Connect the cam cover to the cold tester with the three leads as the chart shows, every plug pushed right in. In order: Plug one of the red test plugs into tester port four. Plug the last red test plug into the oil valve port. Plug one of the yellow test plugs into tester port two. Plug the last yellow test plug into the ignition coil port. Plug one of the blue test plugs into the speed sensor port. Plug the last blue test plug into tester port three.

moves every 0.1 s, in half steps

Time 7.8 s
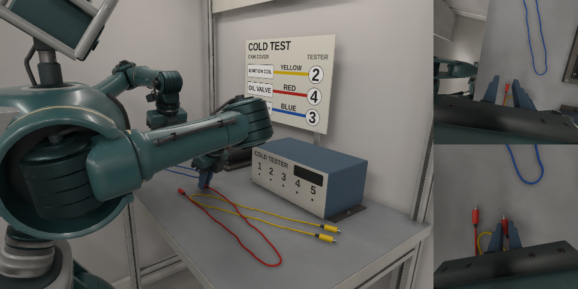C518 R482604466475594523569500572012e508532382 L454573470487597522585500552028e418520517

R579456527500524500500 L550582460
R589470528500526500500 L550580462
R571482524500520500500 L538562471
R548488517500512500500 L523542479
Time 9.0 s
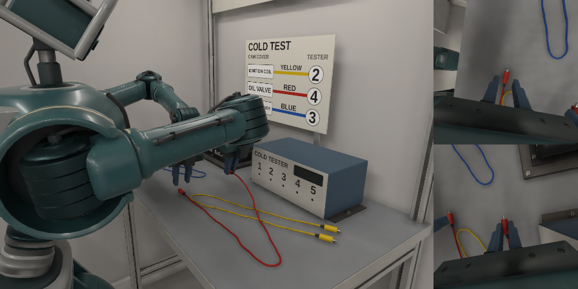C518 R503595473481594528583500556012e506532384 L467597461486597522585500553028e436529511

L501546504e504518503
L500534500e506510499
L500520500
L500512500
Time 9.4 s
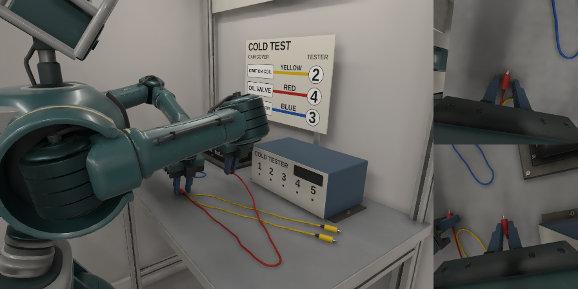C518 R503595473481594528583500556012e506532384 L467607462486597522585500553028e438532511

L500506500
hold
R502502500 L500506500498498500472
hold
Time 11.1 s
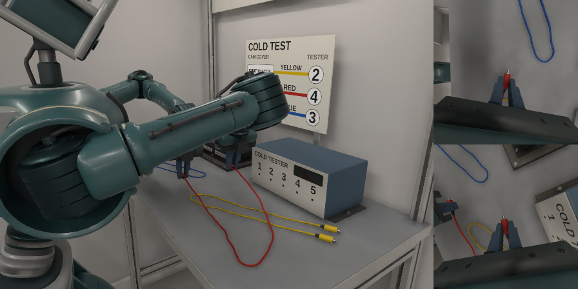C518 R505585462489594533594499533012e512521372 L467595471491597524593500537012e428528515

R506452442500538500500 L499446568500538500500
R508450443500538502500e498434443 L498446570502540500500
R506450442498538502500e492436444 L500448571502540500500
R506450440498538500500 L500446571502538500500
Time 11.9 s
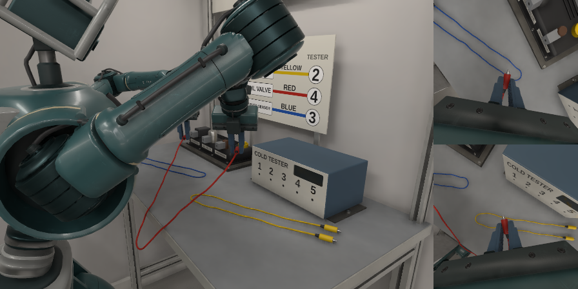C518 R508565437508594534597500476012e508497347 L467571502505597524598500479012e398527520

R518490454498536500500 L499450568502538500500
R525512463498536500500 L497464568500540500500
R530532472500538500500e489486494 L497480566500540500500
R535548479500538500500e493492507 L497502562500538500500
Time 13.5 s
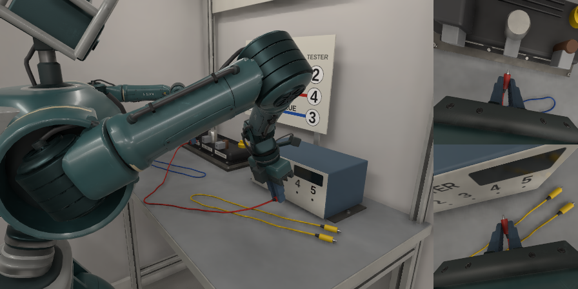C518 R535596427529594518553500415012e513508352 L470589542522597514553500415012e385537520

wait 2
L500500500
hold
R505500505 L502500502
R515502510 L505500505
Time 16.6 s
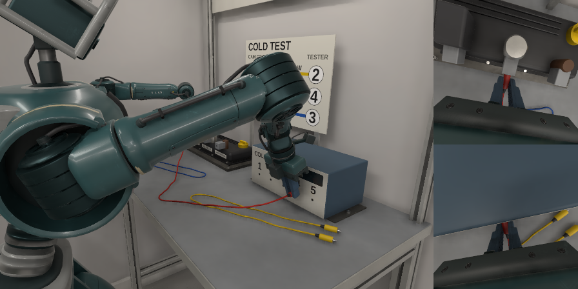C518 R546597435530594519553500415013e515514358 L477589547522597514554500416014e392534521

hold
hold
R500500500 L500498500
R496492497498498500500 L498490498
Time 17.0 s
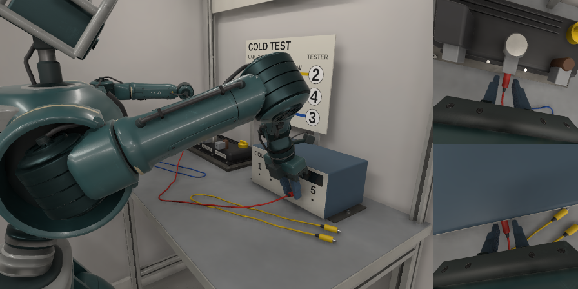C518 R546597435530594519553500415028e515514358 L476589547522597514554500416028e392534521

R493482495498496502500 L493480495498496502500
R487474492497490504500 L478464487495490503500
R483470490497482504500 L467452479495482505500
R477470489495474505500 L466450469493472507500
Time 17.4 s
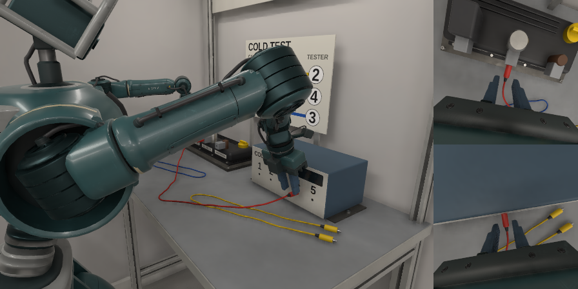C518 R544593433527594519557500418028e515512355 L473583545520597513558499419028e389534520

R476474487493468507500 L474460458490466511500
R476478487493464509500 L493478449490464511500
R478478487491464509500 L512494441488464511500
R480480485491464507500 L525502437487464508500
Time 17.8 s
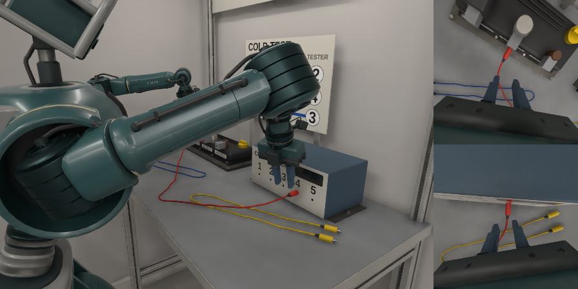C518 R539587431517596520576500435028e516511350 L469576535510599511576499436028e391532521

R484484484491464507500 L531506436487466508500e546476500
R495490477489464507500 L533506434487464506500e544480500
R506496473489464505500 L535504434487464504500e542488500
R512498471489464505500 L533508434485464504500e545488498
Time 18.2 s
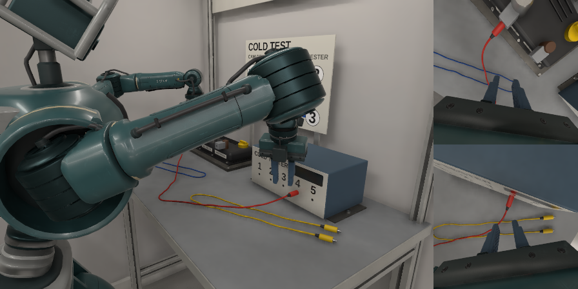C518 R537584426507599516592500461028e516513346 L477577519503600501592498461028e401528521

R516502470490464503500 L533508434485464504500
R521502469490464503500 L535504434486464502500
R518504470488464502500 L535506434486464500500
R518502470488464500500 L535506434484464500500
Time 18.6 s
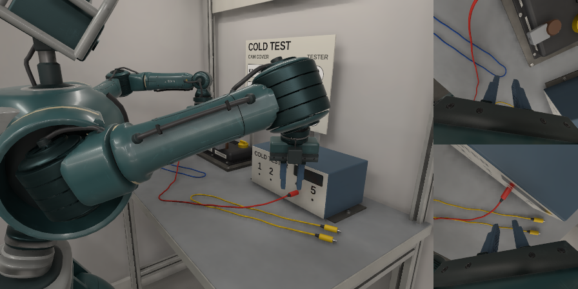C518 R540584420502599510599500484028e518516344 L483578506501600492599497484028e409526520

R518502470488466500500 L535506434484464500500
R521502467488466500500 L537504434486464498500
R521504469488464498500 L537506434486464498500e527492494
R521502469488464496500 L537506434484464496500
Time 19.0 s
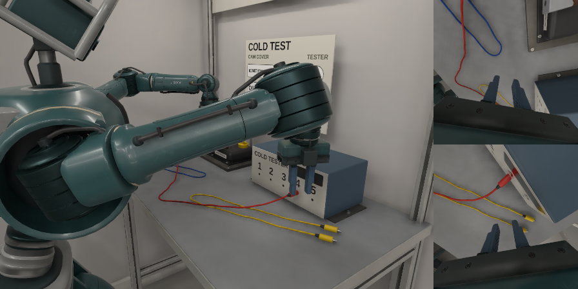C518 R544585412500600500599500514028e518517343 L492580490506598481599497515028e416526518

R521502469488464496500 L537504434487464494500
R522502469488464496500 L539504435487464494500
R520502470490464497500 L539504437487464494500
R520504472490464497500e499496492 L539506437487464492500
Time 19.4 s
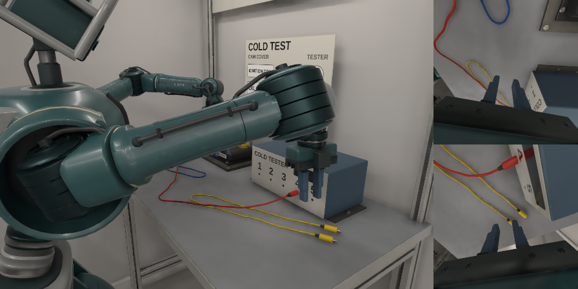C518 R548585406503600494593500537028e518518341 L499581478514596475592496538028e422526517

R520508474491464495500e499494494 L539504437487462490500
R517512478491464493500 L539504437489462490500
R515518482491464493500 L541504439489464490500
R512522486491464493500 L541504439489464490500e532484484
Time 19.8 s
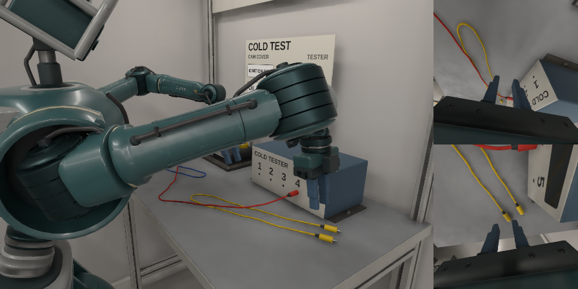C518 R552588401511599488577499564028e518517340 L509582462530591472576495565028e428525514

R512522486491466493500 L539504439489464488500e535482481
R512520486493466493500 L541504439492462487500
R512520488493468493500 L540504441492462487500
R507516491495476493500 L540502441492462487500
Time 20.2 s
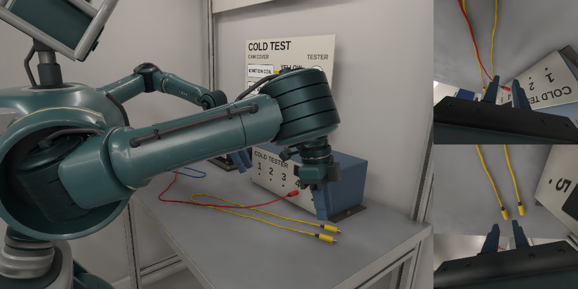C518 R555593398519597486558500581028e519519338 L517583449545586476555495584028e437521509

R505510497499486496500 L538504441494464487500
R502502498500492498500 L538504445494464487500
L535504448496466487500
L528502461497474490500
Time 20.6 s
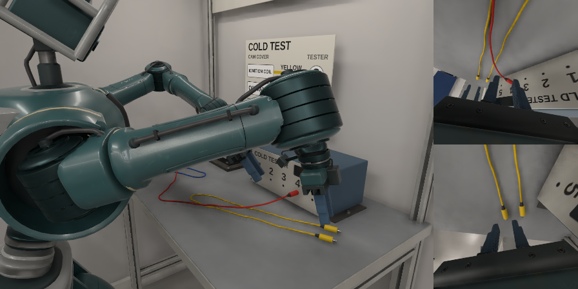C518 R556594397522597487552500585028e519519337 L525584436558581486531494595028e449520500

R500500500 L517500476497484494500
L507500491498492498500
L502500498
hold
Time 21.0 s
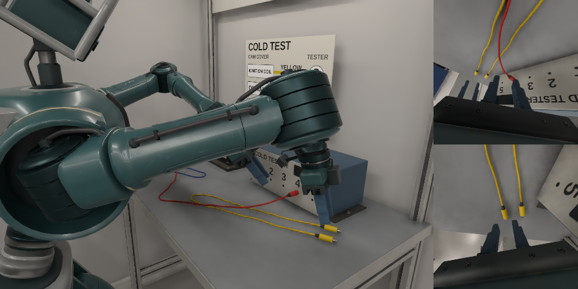C518 R556594397522597487552500585028e519519337 L528584433561579489524495597028e452520497

hold
R502512500
R502526500
R502542500 L500500500
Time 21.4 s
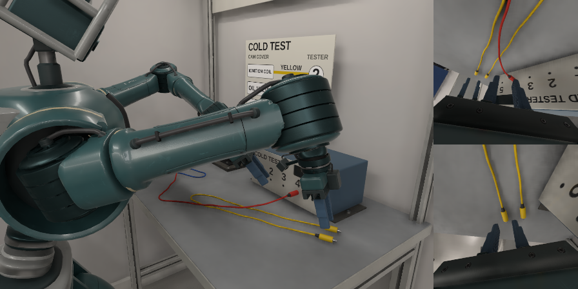C518 R556598397522597487552500585028e519520337 L528584433561579489524495597028e452520497

R500550500
R500546500
R500536500
R500522500
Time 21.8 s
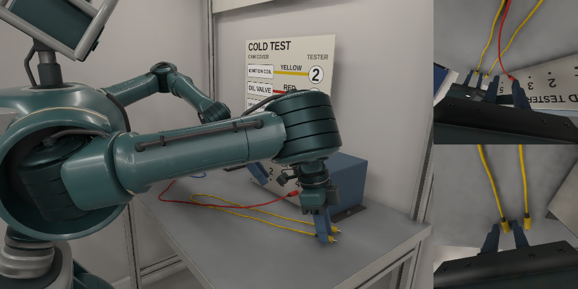C518 R556607397522597487552500585028e520525339 L528584433561579489524495597028e452520497

R500512500
R500506500
hold
R500506500500500500472
hold
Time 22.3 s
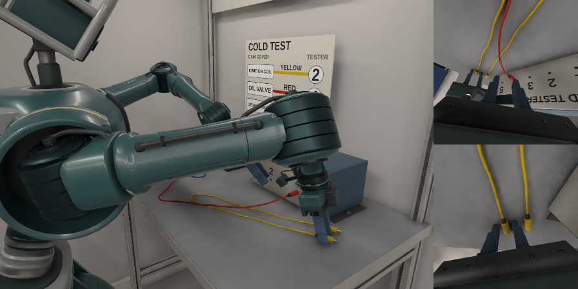C518 R556607397522597487552500585028e520526339 L528584433561579489524495597028e452520497

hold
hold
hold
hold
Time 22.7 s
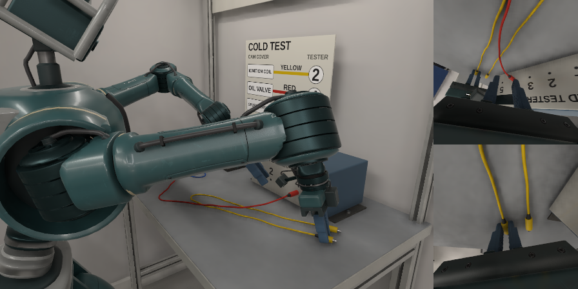C518 R556607397522597486553500585012e520526339 L527584433561579489524495597028e452520497

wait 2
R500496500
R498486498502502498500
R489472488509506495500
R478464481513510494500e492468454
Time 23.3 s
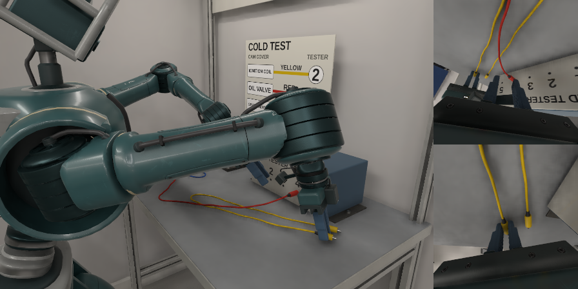C518 R555604396523597489554497584012e520524336 L528584433561579489524495597028e452520497

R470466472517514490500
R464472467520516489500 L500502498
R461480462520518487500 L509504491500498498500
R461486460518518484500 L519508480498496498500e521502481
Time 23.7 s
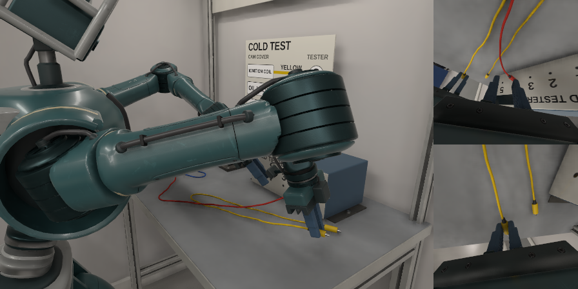C518 R547598389532595499562480576012e517518321 L528584432561578490523495597028e453521497

R459488458518518484500 L535514464497494495500e535508466
R459490458518518484500 L549518450495494493500e547520454
R461490460516518484500e482520437 L557522441495492493500e552528445
R465490463514516484500e483528445 L559522439495492493500e551530440
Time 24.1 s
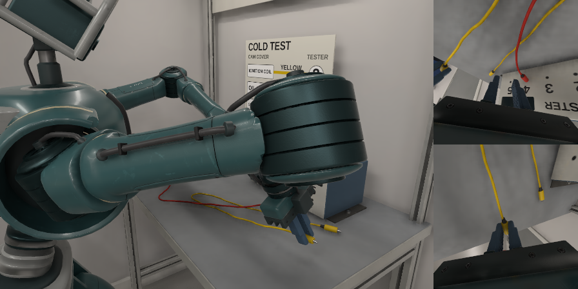C518 R538595380544590506568463563012e512519307 L538588422564576490518497598028e462524487

R474494472510512487500e487520462 L557520439495492493500e545530438
R484496482507508493500 L554518445495492493500e539528439
R493498493503504496500 L540514459497494494500
R498498498 L526508473
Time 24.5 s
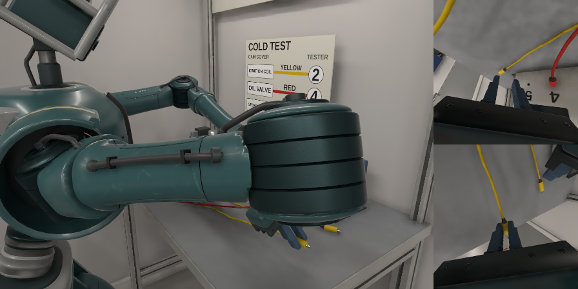C518 R534594376550586508569454556012e510522301 L549592411568573492513499599028e470530474

L514504488498498498500
R500500500
hold
hold
hold
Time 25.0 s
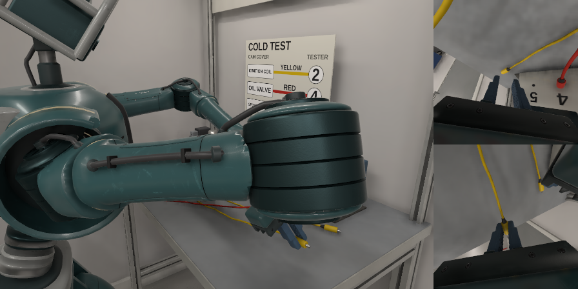C518 R534594376551586508569454556012e510522301 L550592409569572492512500599028e471531472

L506504499500502502500
L516508498501506504500
L531514496505508507500
L541520496507510509500
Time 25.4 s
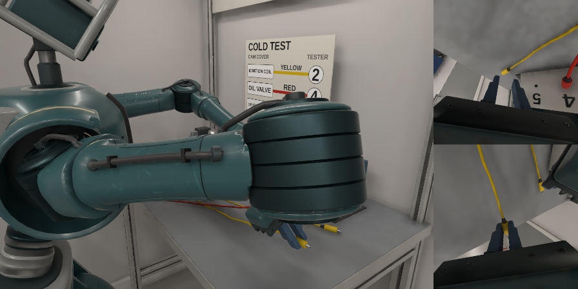C518 R534594376550586508569455556012e510522301 L554594409566574491515499599028e472532470

L545526494507510509500
L543528496507510507500
L533530496505506505500
L523530497502502502500
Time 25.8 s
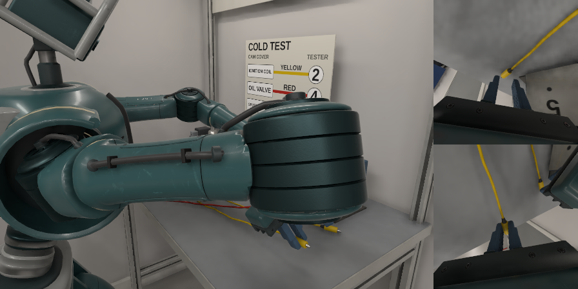C518 R534594376550586508569455556012e510522301 L562599408562578490522495597028e475538461

L512528498
L504522499
L500512500500500500500
L500508500
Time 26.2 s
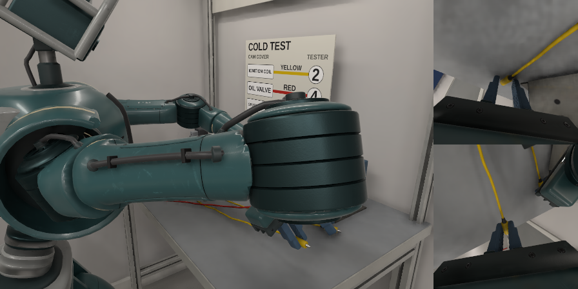C518 R534594376550586508569455556012e510522301 L565605407561579490522495597028e476541459

hold
hold
L500504500500500500472
hold
hold
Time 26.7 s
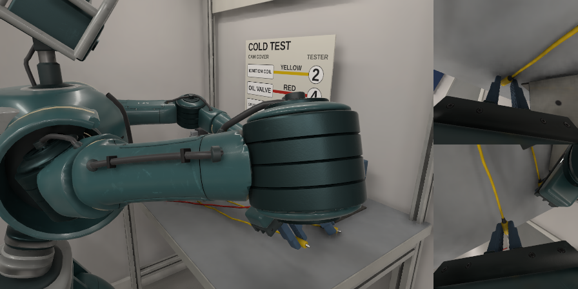C518 R534594376550586508569454556012e510522301 L564605407561578489523495597017e476542459

hold
hold
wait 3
R500494498 L501496504
R503484494500498502500 L500486502
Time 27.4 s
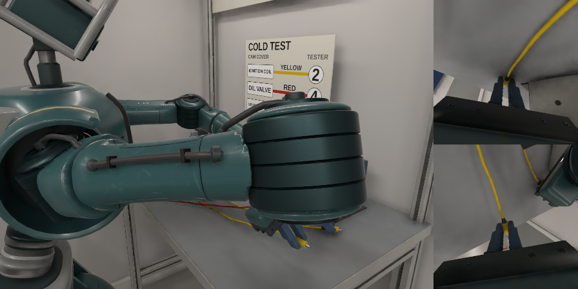C518 R534594376550586508569455556012e510522301 L565605407561578490523495597012e476541459

R503470492500494502500 L496466499
R504458488498490502500 L491446495500498500500
R506446483496488501500 L487426494500496500500
R509434481495486503500 L483412492500494500500e493440507
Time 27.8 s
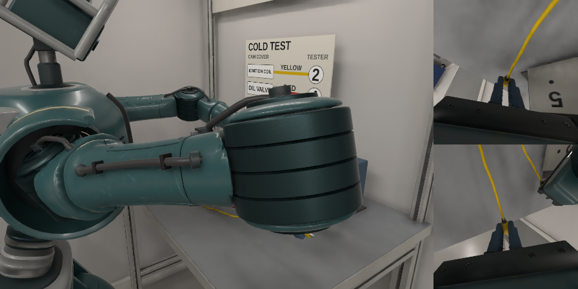C518 R535587374549587509566456561012e505520295 L563596407561578491521495598012e475535461

R507428479497486504500 L481402491500492502500e492434501
R507424477495484503500 L477396489500492502500
R509424477495484503500 L475394489500490500500
R509424479495484505500 L475394489500490500500
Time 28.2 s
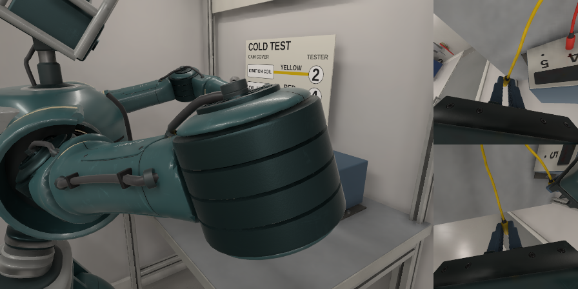C518 R536571369545588513560459569012e499518288 L559574405562579494516496599012e473521462

R507424479495486505500e478484483 L475394489500492500500
R507426479495486503500 L475394489500492500500
R507424479496484501500 L475392489500490502500
R509424477495484503500 L475394489500490502500
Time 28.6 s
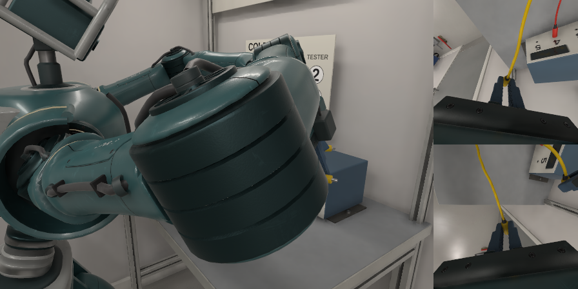C518 R538554365541590515552463577012e495515285 L553551402562578498509496600012e469509459

R509426477495484503500 L472406496500492500500
R507428481494484503500 L466416509500492500500
R501434490494484501500 L460434527500490500500
R497446504496484501500e498472514 L454454544500490500500
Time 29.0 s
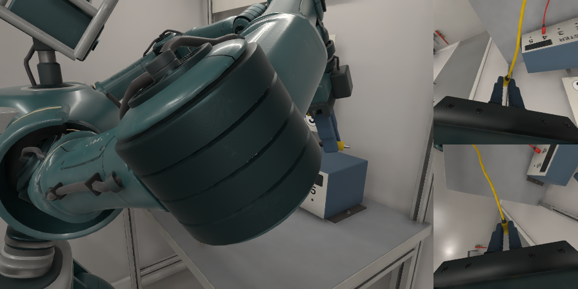C518 R539537360536592517542467585012e494512285 L545530404562579502501496600012e464500460

R491462519495484503500 L445476563500492500500
R485476536494484503500 L437492578500492500500
R478492554494484501500 L436502586500490502500
R473502565496484501500 L433506588500490502500e442494583
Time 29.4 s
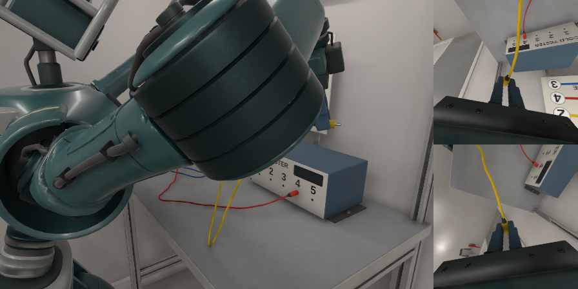C518 R536531367533593518531472591012e495506291 L532527420562578506495497600012e455496476

R470510571498484502500 L433508590500490502500e436498582
R468510574496484501500 L431508591500490502500e432506580
R467510576496484501500 L433508590500492502500e431512575
R468510574496484501500 L433508590500492500500
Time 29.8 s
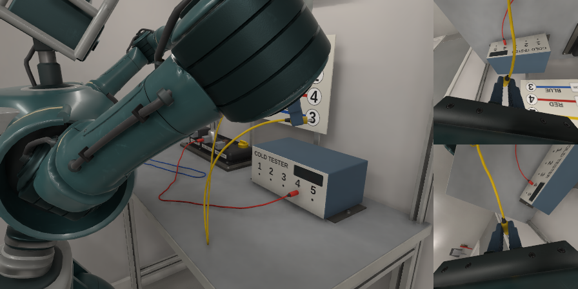C518 R530533383529594518521475595012e500500302 L518528439561579510488497599012e441497494

R468512572496484501500 L433508590500490500500
R468512574496484501500e512474562 L431506589500490502500
R468510574496484499500e507474566 L433506590500490502500
R468510574496484499500e509480568 L431508589500490502500
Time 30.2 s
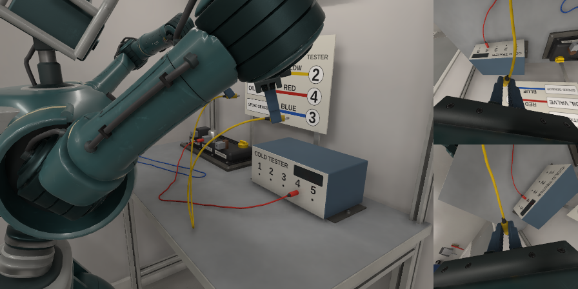C518 R523535399527595518509479597012e502494315 L503530458560579514481498598012e424503508

R468510574496484501500e509484570 L431508589500492500500
R470510573494484501500e504486571 L433506590500492500500
R470510573494482499500e502490573 L433506590500490502500
R470512573496482499500e500494571 L433506588500490502500
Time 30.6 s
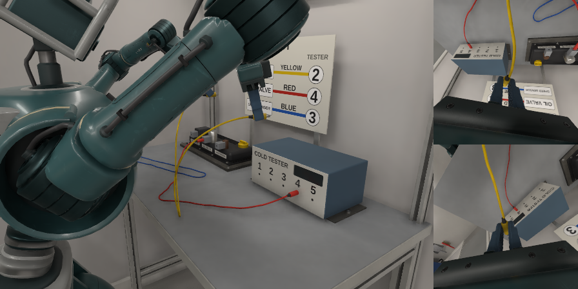C518 R517538415524596517497484599012e504491331 L489531478559579517475498597012e404513516

R472518569496484499500 L431506589500490500500
R475524563496484499500 L431508589500490500500
R482534556496484499500 L435512588500490500500
R491546549496484499500 L440518585500492502500
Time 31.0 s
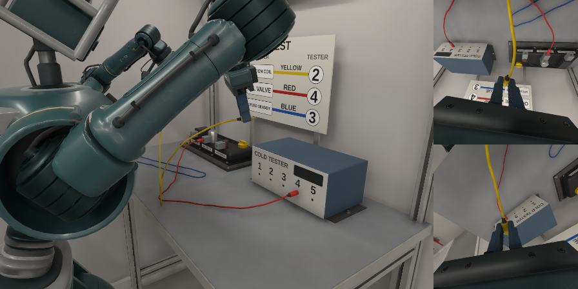C518 R512542427522596516487487598012e505492345 L476533495558579520469499595012e385527519

R498558540496484497500 L444530581500492502500
R504566533496484497500 L451542580500490500500
R506572531494484499500 L455554579500490500500
R506572531494484499500e509528538 L459566575500490500500
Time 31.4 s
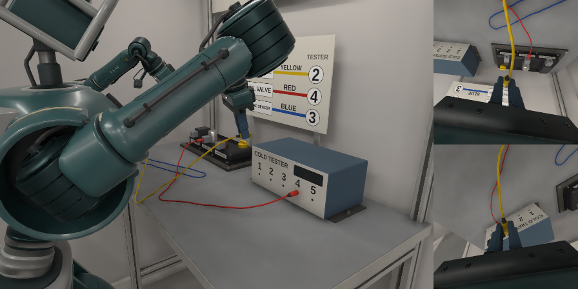C518 R512555436522596515475490596012e507498354 L464540513557579524463499593012e371539516

R506574531496484497500 L464572574500490500500e446550470
R506574531496484497500 L464574572500490500500e453548471
R508574529496484497500 L466576572500492500500
R508574529496484497500 L464578574500492500500
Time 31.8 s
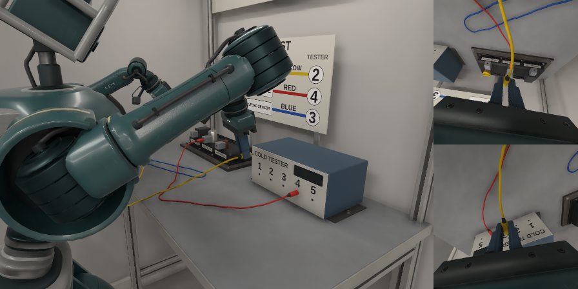C518 R513571443521597514463494593012e509506363 L457556529555579527456499590012e359549509

R506570531496484497500 L464574574500490500500
R506572531496484497500 L466574572500490500500e471524474
R512564530496486497500 L470572571500492500500
R516556528496488497500 L477568567500492498500
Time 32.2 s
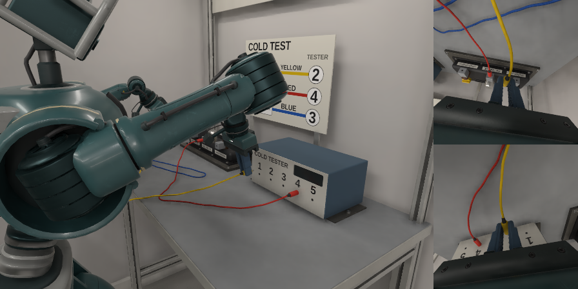C518 R516588450521597513452498587012e510515371 L449575548553579531450500587012e353554504

R521546525498490498500 L488560559500494500500
R523536523 L501548551500496500500
R526524520500498500500 L513536540500496500500
R522516515 L518526529
